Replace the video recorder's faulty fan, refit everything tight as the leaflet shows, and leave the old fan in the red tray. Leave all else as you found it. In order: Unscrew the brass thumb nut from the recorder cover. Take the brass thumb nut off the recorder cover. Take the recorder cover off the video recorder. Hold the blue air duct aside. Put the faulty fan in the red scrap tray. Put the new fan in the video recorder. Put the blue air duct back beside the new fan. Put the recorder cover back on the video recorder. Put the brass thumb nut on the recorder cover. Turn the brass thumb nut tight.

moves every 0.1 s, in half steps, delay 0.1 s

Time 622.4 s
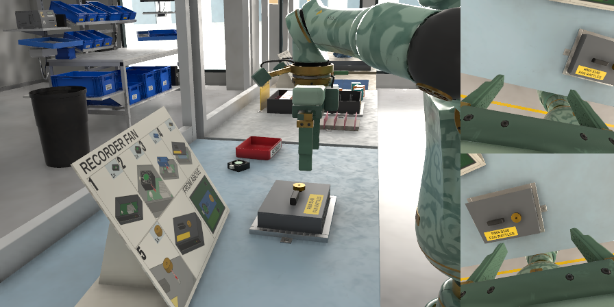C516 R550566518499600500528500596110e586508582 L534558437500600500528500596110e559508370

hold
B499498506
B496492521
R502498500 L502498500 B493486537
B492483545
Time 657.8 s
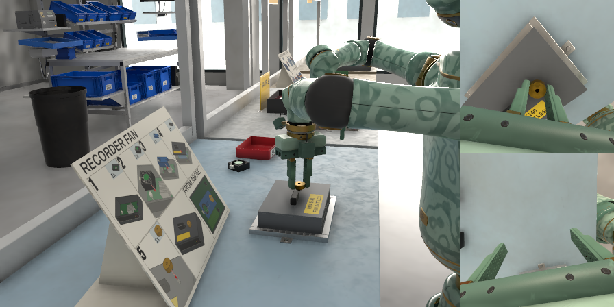C516 R564585563500600500595500470110e614529617 L540599505499600500596501528027e543532434

L502498500501392496500
L502498500501394496500
L502498500500394498500
L502498498500394498500
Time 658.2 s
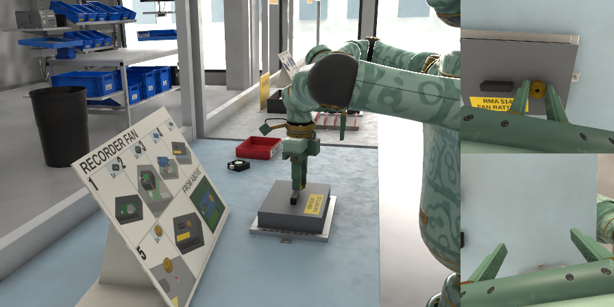C516 R564585563500600500595500470110e614529617 L540599505500600500538500593027e545524436

L502498498500392498500
L502498500498392500500
L502498500498416500500
L502498500500460500500
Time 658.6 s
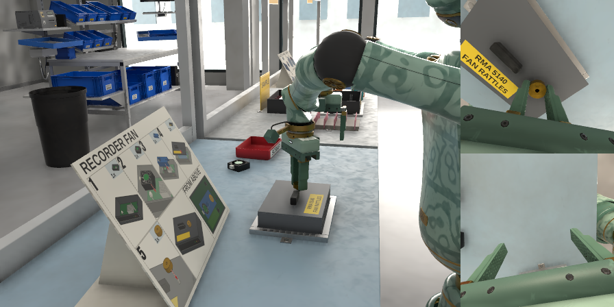C516 R564585563500600500595500470110e614529617 L540599505500600499461501592027e548516440

hold
hold
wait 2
L502496498
L502492498
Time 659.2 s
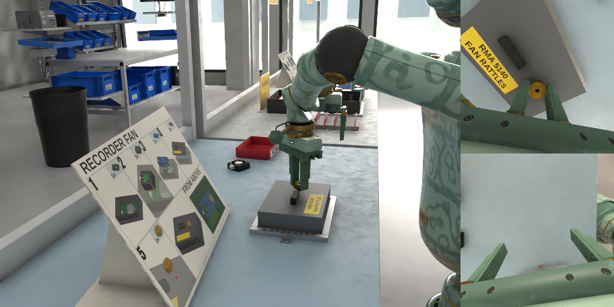C516 R564585563500600500595500470110e614529617 L540599505500600500452500588027e548514440

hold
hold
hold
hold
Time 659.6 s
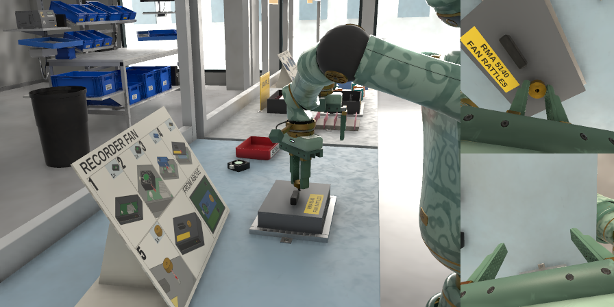C516 R564585563500600500595500470110e614529617 L540598505500600500452500588027e549513440

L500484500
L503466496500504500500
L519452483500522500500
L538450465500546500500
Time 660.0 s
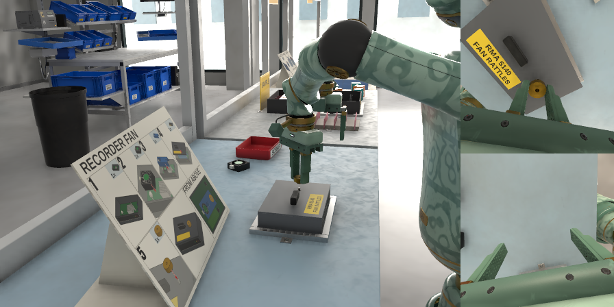C516 R564585564500600500595500470110e614529617 L541593505500600500455500589028e549512439

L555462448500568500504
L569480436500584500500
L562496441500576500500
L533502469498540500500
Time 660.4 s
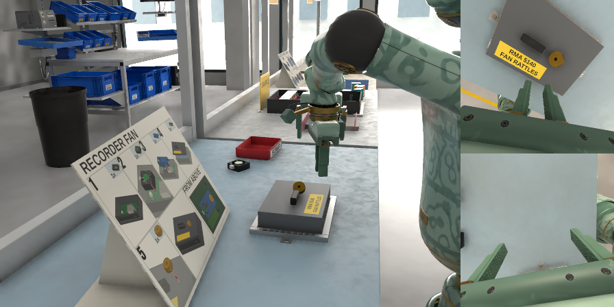C516 R564585563500600500595500470110e614529617 L553586494499600501505499600022e549508427

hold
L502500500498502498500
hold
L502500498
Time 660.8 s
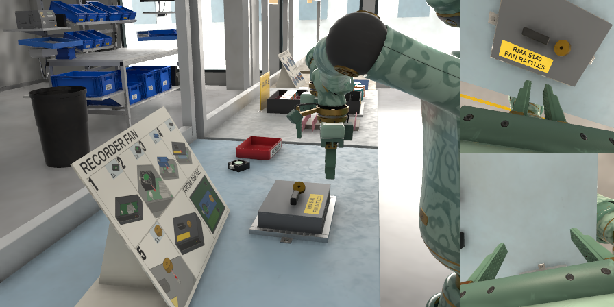C516 R564585564500600500595500470110e614529617 L555587492500600500516500599022e549509424

L500500500500504502518
L492500501501518508500
L484500501504536515500
L473500504508558524500
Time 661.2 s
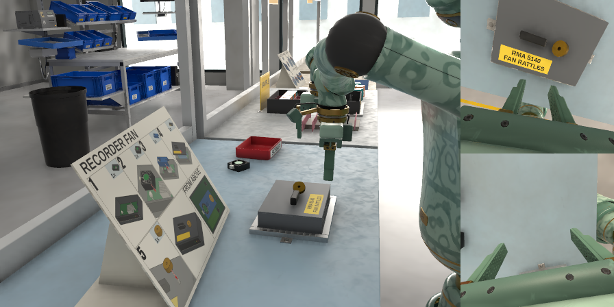C516 R564585564500600500595500470110e614529617 L554587492496600501525500597040e549509423

L465498507513578530500
L462498510519588531500
L463498514526590530500
L465496515530588525500
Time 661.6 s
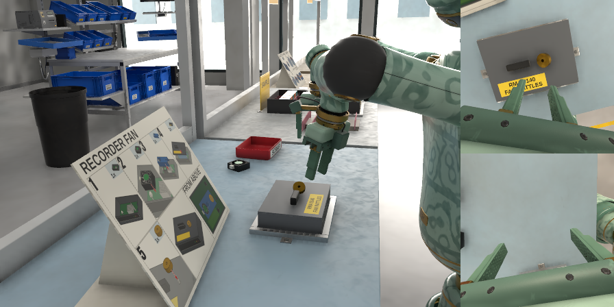C516 R564585564500600500595500470110e614529617 L546587493481596519574502567040e546517415

L472496512531580521500
L478496509524560514500
L487496506517540509500
L495498503510520504500
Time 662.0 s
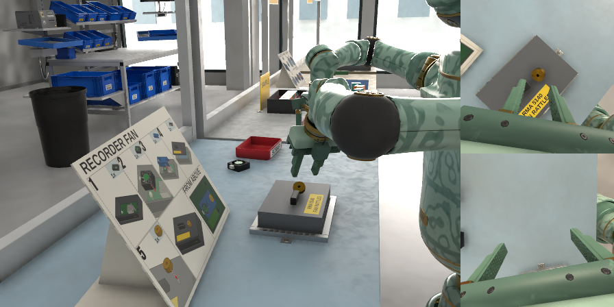C516 R564585563500600500595500470110e614529617 L540586496486588546598504521040e546534400

L500500502
hold
hold
hold
hold
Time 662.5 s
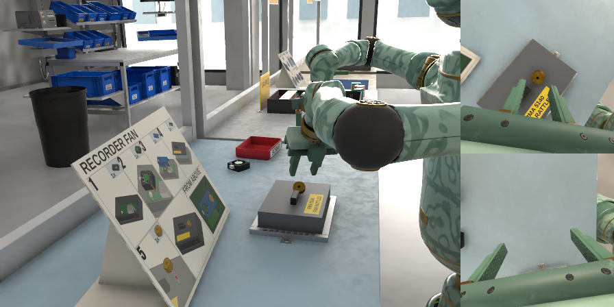C516 R564585563500600500595500470110e614529617 L540587496488587549599505516040e547537397

L502498498
hold
hold
L502500500500502500500
L500506502504516503500
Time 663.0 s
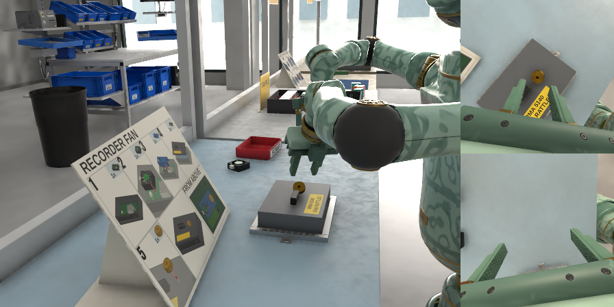C516 R564585563500600500595500470110e614529617 L540587496488587549599505516040e547536397

L495512505508532503500
L493522509514552504500
L492530513515564504500
L495536517514550502500
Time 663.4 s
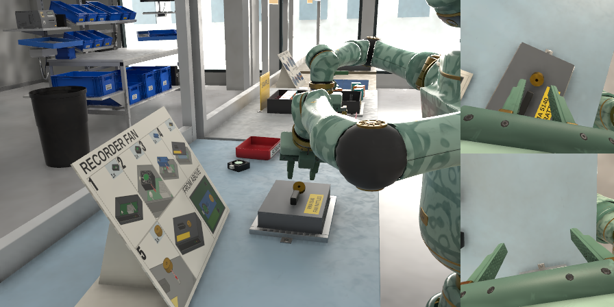C516 R564585563500600500595500470110e614529617 L539590497502583556599506487040e547543395

L501538522510532502500
L506532523504514501500
L507526519
L504514511
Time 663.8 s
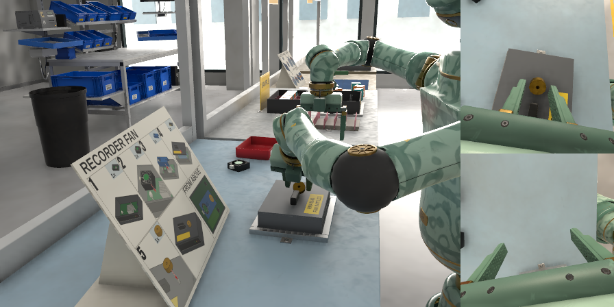C516 R564585563500600500595500470110e614529617 L539598502514580558594508467040e547553399

hold
hold
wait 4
L498498498
hold
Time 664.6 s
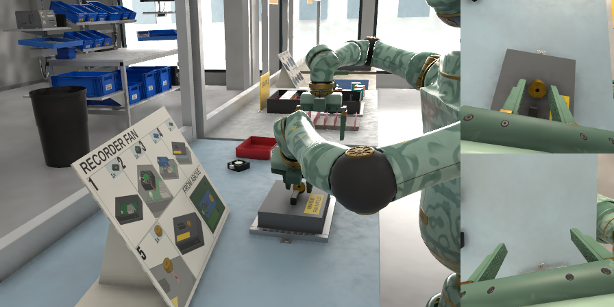C516 R564585563500600500595500470110e614529617 L540599503514580558594508467040e547554400

L500500500
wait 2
L502502502
L502504502500502500482
L502502502
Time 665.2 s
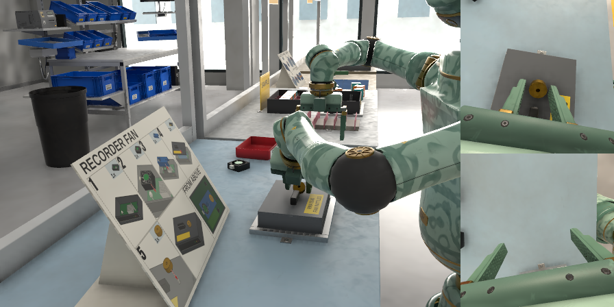C516 R564585563500600500595500470110e614529617 L539600503514580558594508467040e547554400

hold
hold
L502498500
L502484500500500500492
L504464499
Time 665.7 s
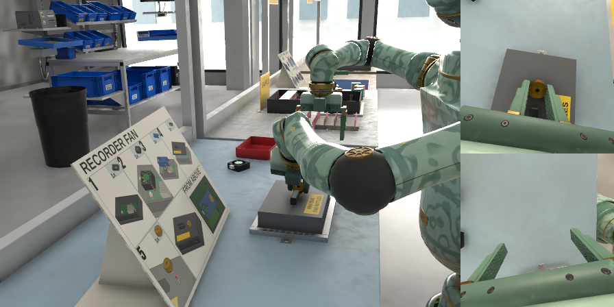C516 R564585563500600500595500470110e614529617 L540600503514580558594508467027e547554401

L514446488491498503500
L528440476483498505500
L541452468473500506500
L549470459467498505500
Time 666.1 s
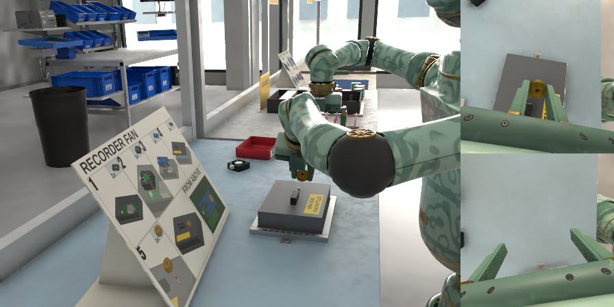C516 R564585563500600500595500470110e614529617 L542590501512583554594508467027e546546400

L554488456465498507500
L554498454465498507500
L554506454465498507500
L554516454465498507500
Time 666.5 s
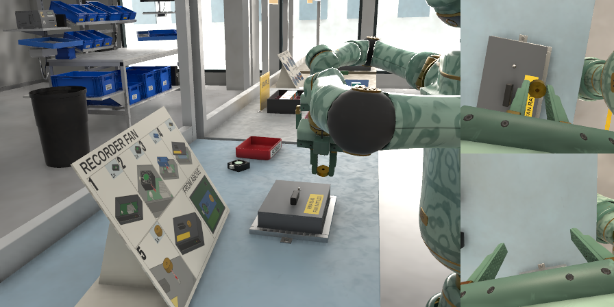C516 R564585563500600500595500470110e614529617 L553586492506594532594505468027e546531402

L554536456465498507500
L549556459467498505500
L538576467473498504500
L524584479483500503500
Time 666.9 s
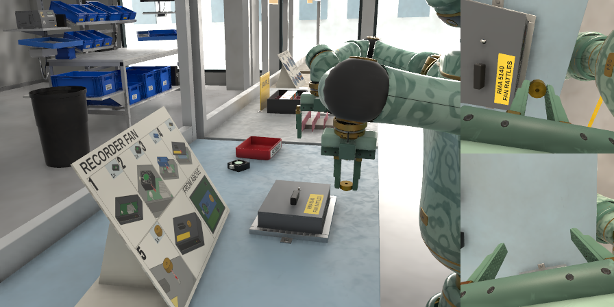C516 R564585563500600500595500470110e614529617 L563591484502599511595502468027e545523410

L514574490492500501500
L507556495
L502536498
L502524500
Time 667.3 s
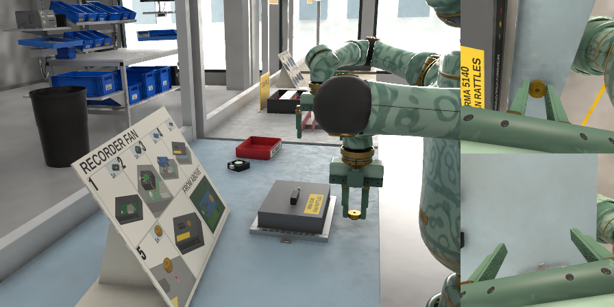C516 R564585563500600500595500470110e614529617 L567609480500600500595500469027e543531416

L502512500
hold
hold
L500500500500500500513
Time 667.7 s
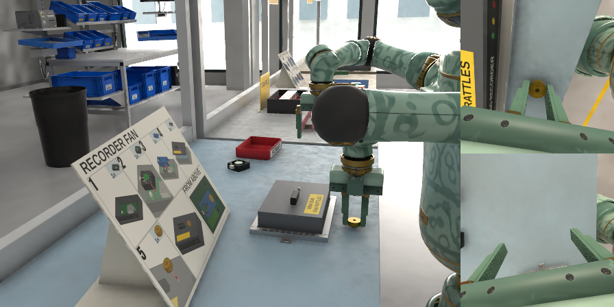C516 R564585563500600500595500470110e614529617 L567612480500600500595500469027e543534417

hold
hold
hold
L502488498
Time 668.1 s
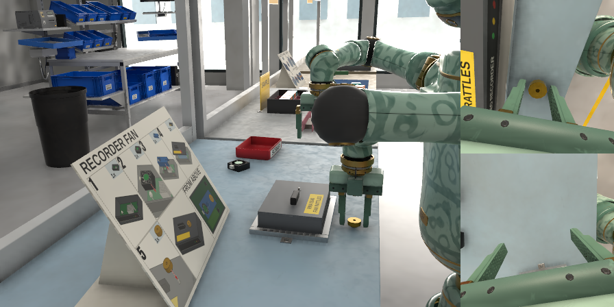C516 R564585563500600500595500470110e614529617 L567613480500600500595500469040e543534417

L500472498
L498448500
L496426501
L483416507
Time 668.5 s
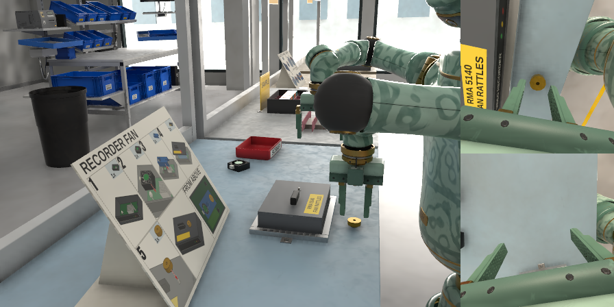C516 R564585563500600500595500470110e614529617 L567604480500600500595500469040e543529416

L459414514
L436430522500498500494
L416456529
L408478532500498502500
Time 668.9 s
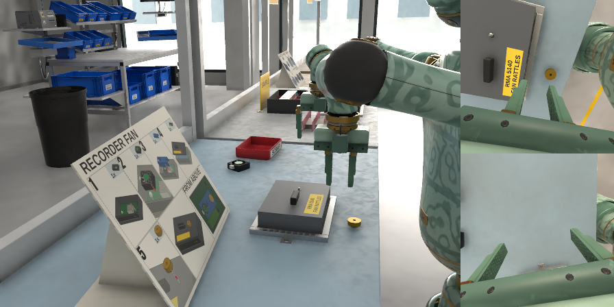C516 R564585563500600500595500470110e614529617 L556588484500600501595500470034e546518414

L408490534500498502500
L423498528
L444500520
L466500511
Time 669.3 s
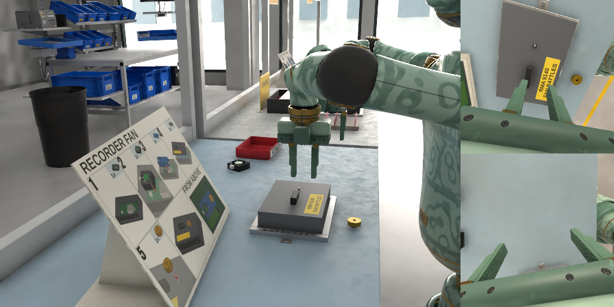C516 R564585564500600500595500470110e614529617 L538586490501600500596499470034e545520418

hold
hold
L502500500
hold
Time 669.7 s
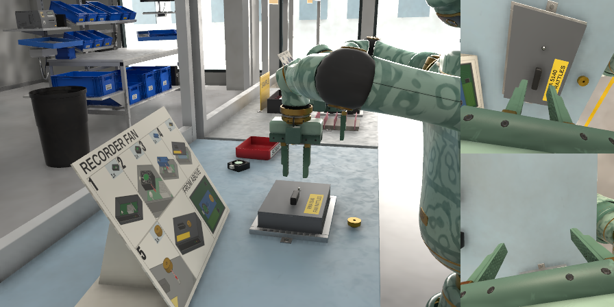C516 R564585563500600500595500470110e614529617 L536586491500600500596500470034e545521420

L502508502
L502524502
L501540504
L502550502
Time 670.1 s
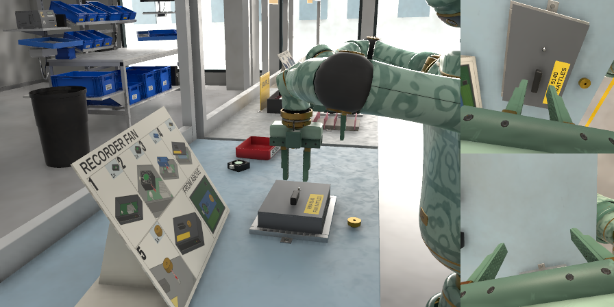C516 R564585563500600500595500470110e614529617 L536590491500600500596500471034e544522420

L502550502
L502542500
L502528500
hold
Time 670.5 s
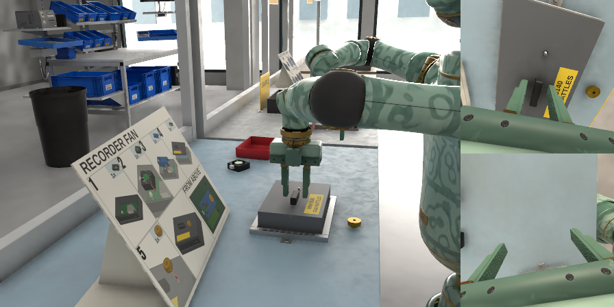C516 R564585563500600500595500470110e614529617 L536600492500600500596500470034e543529422

hold
L500498498
hold
hold
L500500500500498500466
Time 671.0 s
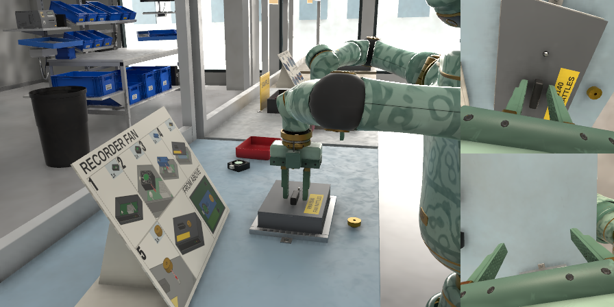C516 R564585563500600500595500470110e614529617 L536600492500600500596500470034e543530422

hold
L502498500500500500500
hold
L502496500
L500480498
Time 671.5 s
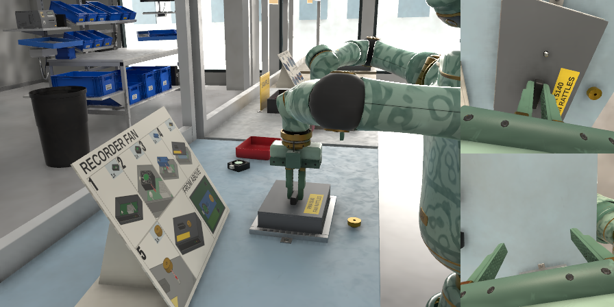C516 R564585563500600500595500470110e614529617 L536600492500600500596500471013e543530422

L499462494
L496444475
L491436452
L486450425
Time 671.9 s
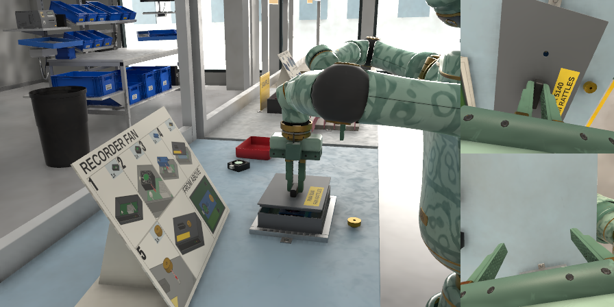C516 R564585564500600500595500470110e614529617 L535593490500600500596500471013e544525419

L480472406
L476488397
L476496395
L478498393
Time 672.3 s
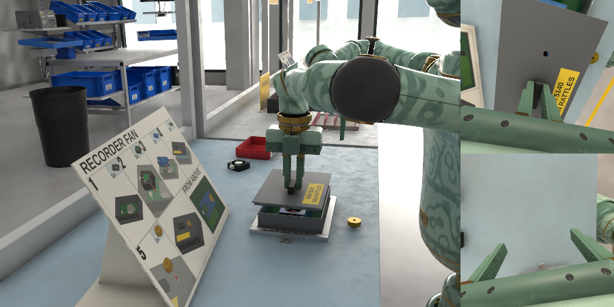C516 R564585563500600500595500470110e614529617 L531586471500600501596500471013e548523401

L478500393
L478500393
L478506395
L477520399498500502500
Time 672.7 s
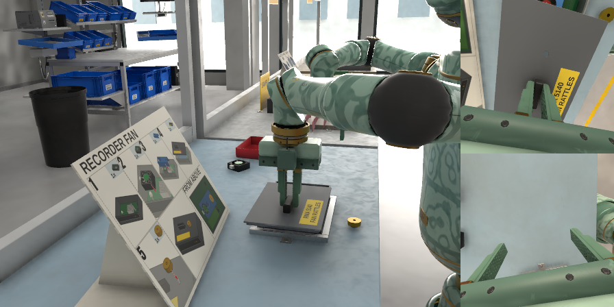C516 R564585563500600500595500470110e614529617 L527586449500600501596500471013e555526382

L480540408
L485566427
L489580452
L494578475
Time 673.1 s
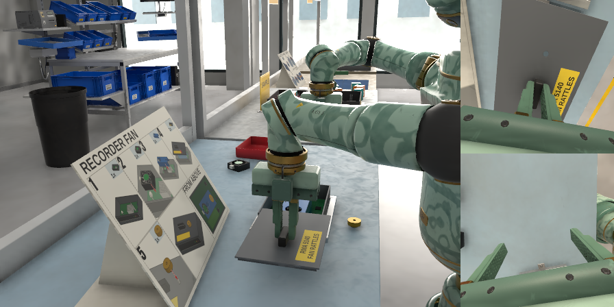C516 R564585563500600500595500470110e614529617 L523595429500600500596500471013e563533370

L499562492
L502542500
L502526500502500500500
L500512500
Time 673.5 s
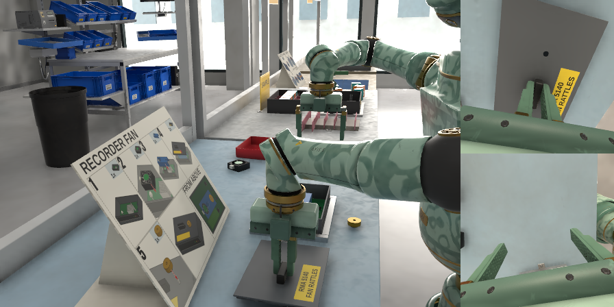C516 R564585563500600500595500470110e614529617 L522609426500600500596500471013e564540369

hold
hold
L502500500500500500521
hold
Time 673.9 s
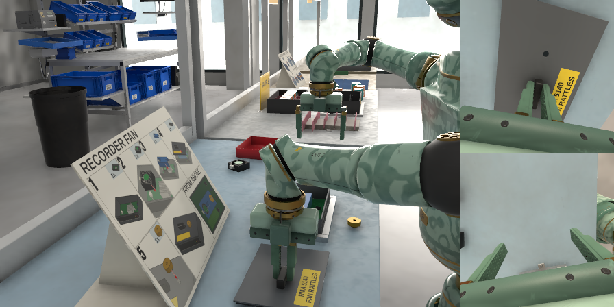C516 R564585563500600500595500470110e614529617 L522611426500600500596500471013e564541369

hold
hold
L500496500
L500480500
L500458500
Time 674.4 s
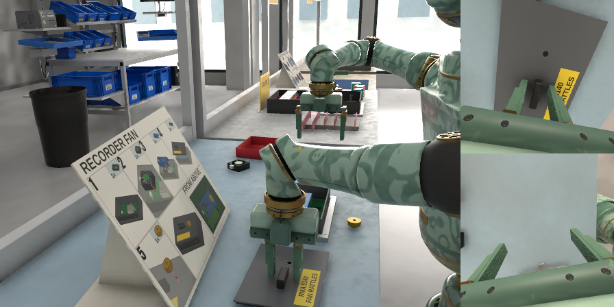C516 R564585563500600500595500470110e614529617 L522610426500600500596500471034e564541369

L503432505
L506414515
L510416540
L516430567498500500540e471448540
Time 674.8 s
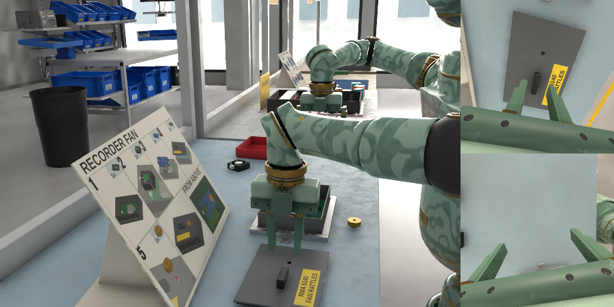C516 R564585563500600500595500470110e614529617 L523595428500600501596500471034e564535369

L520454590498500500540e458458558
L524476603500500500530e455470568
L526492607
L526496607
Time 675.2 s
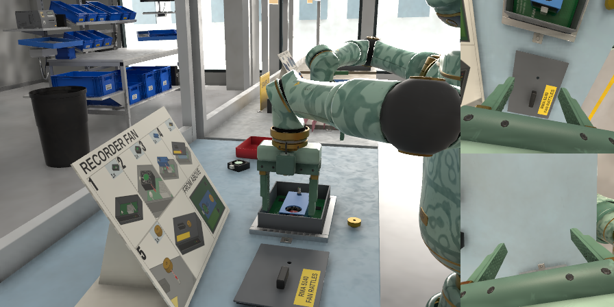C516 R564585564500600500595500470110e614529617 L527587449500600500596500471076e557527380

L525498609
L525498609
L525500609502500498500
L526502607
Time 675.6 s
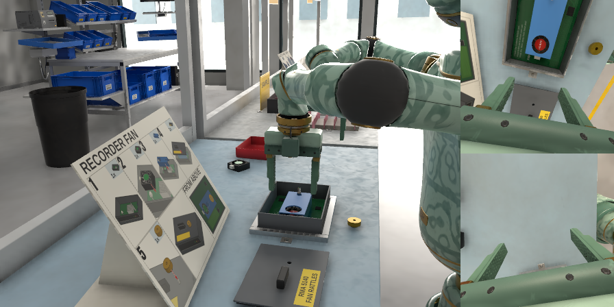C516 R564585563500600500595500470110e614529617 L532586472500600499596500471076e548523400

L524506605
L522510593
L513522559
L504530523
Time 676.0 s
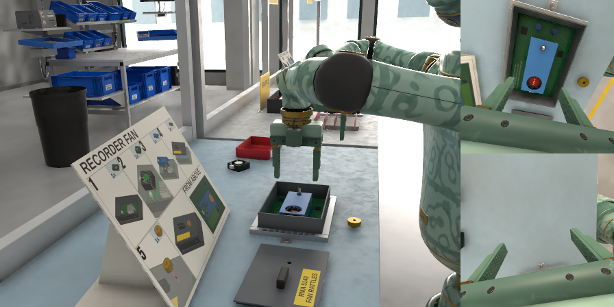C516 R564585564500600500595500470110e614529617 L536588493500600500596500471076e544522420

L499522504
L500508500
hold
hold
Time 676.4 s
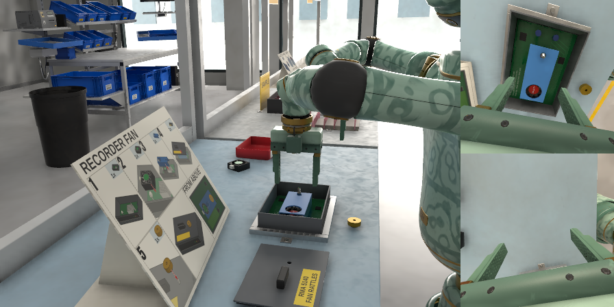C516 R564585563500600500595500470110e614529617 L536592494500600500596500471076e543525423

L500518498
L500538498
L502554500
L502560500
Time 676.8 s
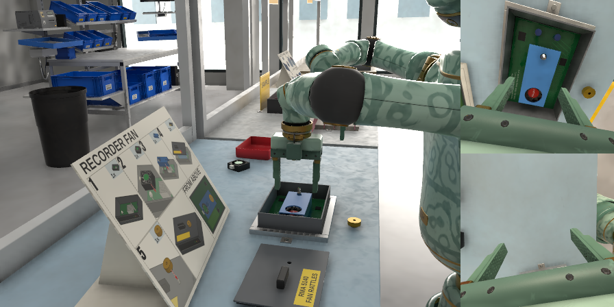C516 R564585563500600500595500470110e614529617 L536598494500600500596500471076e543528423

L502554500
L500540500
L500520498
hold
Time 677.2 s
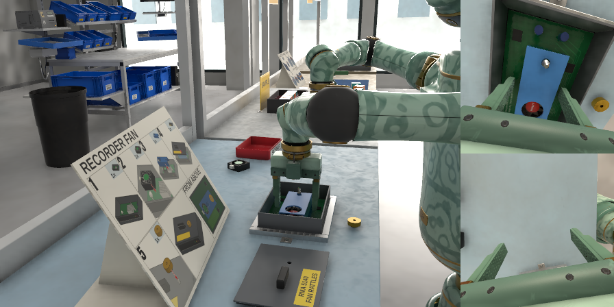C516 R564585563500600500595500470110e614529617 L536608494500600500596500471076e542535424

hold
hold
L500500500500500500477
hold
hold
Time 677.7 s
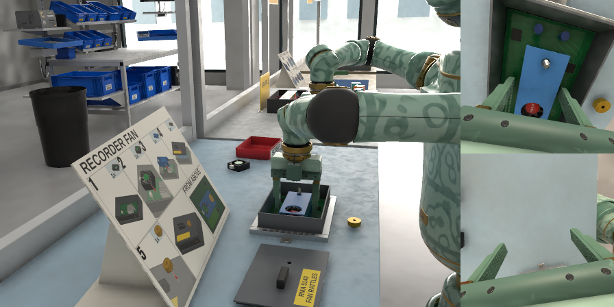C516 R564585563500600500595500470110e614529617 L536608494500600500596500471074e542536424

L502498500500500500494
L502496500
L502480500
R501500496500500500460 L500458498
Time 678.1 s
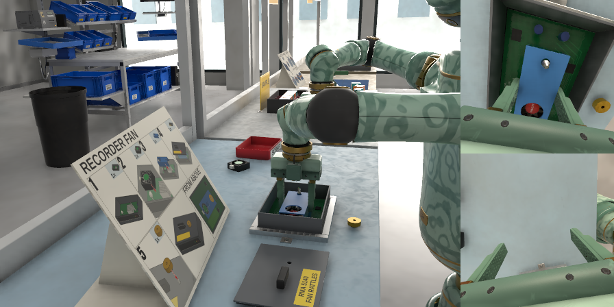C516 R564585563500600500595500470110e614529617 L537608494500600500596500471057e542536424

R495500483500500500460 L501436496
R488498464500500500473 L500422490
R475498437 L496426463
R466500418 L491436430
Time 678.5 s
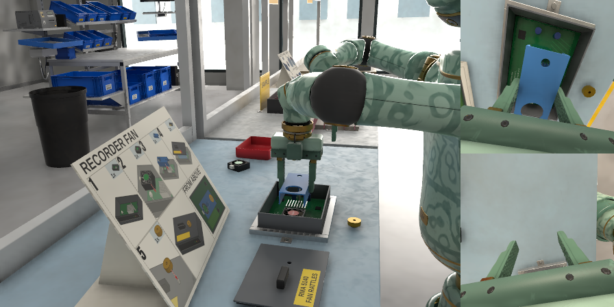C516 R562585558500600500595500470068e610528615 L536594492500600500596500471057e543528422

R463500403 L487458405
R461500399 L486478395498500500500
R461502399 L487492391
R461500399 L487496389
